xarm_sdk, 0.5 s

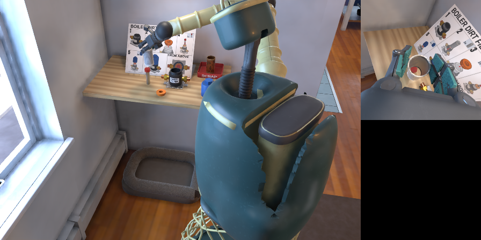R 850 -227 251, 77 -10 -63, -6 -99 8, 53. Base. Camera -448 789 987, 57 -56 -60, -70 -71 0
arm.set_servo_cartesian([849.7, -226.8, 250.7, 172.4, -50.6, 2.2])
arm.set_gripper_position(402)
base.move(0.0, 0.0, 0.0)

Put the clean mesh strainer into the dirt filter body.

arm.set_servo_cartesian([773.2, -309.4, 244.4, 165.1, -49.5, 14.2])
arm.set_gripper_position(327)
